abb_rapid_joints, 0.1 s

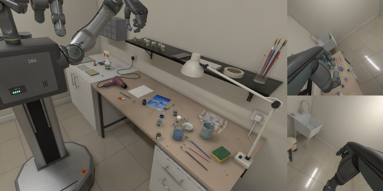R joints 121 8 35 14 -115 26, 709 29 743, 0 0 -100, 100 0 0, 80, tips 18 -13 147, 19 119 149, 7 52 88, -12 48 79, -25 47 71. L joints 36 131 110 124 -79 28, 396 469 633, -5 2 -100, -100 -5 4, 8, tips 21 -37 128, 21 -75 130, 8 -52 88, -11 -48 78, -25 -46 71. Torso joints 691. Camera 1072 -53 795, -63 58 -53, 65 76 6
T_ROB_R: MoveAbsJ [121.1,8.0,35.2,13.6,-115.2,25.8], vmax, fine, tool0;
T_ROB_R: g_MoveTo 80.5;
T_ROB_R: Set_thumb [18.0,-12.9,146.9];
T_ROB_R: Set_index [18.6,118.8,149.4];
T_ROB_R: Set_middle [7.1,51.9,88.4];
T_ROB_R: Set_ring [-11.6,47.7,79.0];
T_ROB_R: Set_little [-25.0,46.6,71.2];
T_ROB_L: MoveAbsJ [35.6,130.7,110.2,123.6,-78.7,28.0], vmax, fine, tool0;
T_ROB_L: g_MoveTo 8.3;
T_ROB_L: Set_thumb [21.1,-37.3,128.3];
T_ROB_L: Set_index [21.1,-74.9,129.9];
T_ROB_L: Set_middle [7.6,-52.0,87.9];
T_ROB_L: Set_ring [-11.4,-48.1,78.4];
T_ROB_L: Set_little [-25.0,-46.3,71.2];
Set_torso [690.5];

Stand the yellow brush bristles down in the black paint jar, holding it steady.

T_ROB_R: MoveAbsJ [121.1,8.0,35.1,13.7,-115.2,25.8], vmax, fine, tool0;
T_ROB_R: g_MoveTo 81.0;
T_ROB_R: Set_thumb [17.7,-12.6,147.0];
T_ROB_R: Set_index [18.7,124.0,147.9];
T_ROB_R: Set_middle [7.8,51.5,88.7];
T_ROB_R: Set_ring [-11.6,47.4,79.5];
T_ROB_R: Set_little [-25.3,46.6,71.9];
T_ROB_L: MoveAbsJ [31.3,127.0,112.1,117.2,-77.3,31.1], vmax, fine, tool0;
T_ROB_L: g_MoveTo 8.1;
T_ROB_L: Set_thumb [20.6,-37.1,128.0];
T_ROB_L: Set_index [21.1,-74.6,129.8];
T_ROB_L: Set_middle [7.6,-51.8,87.8];
T_ROB_L: Set_ring [-11.5,-48.1,77.7];
T_ROB_L: Set_little [-25.1,-46.4,70.8];
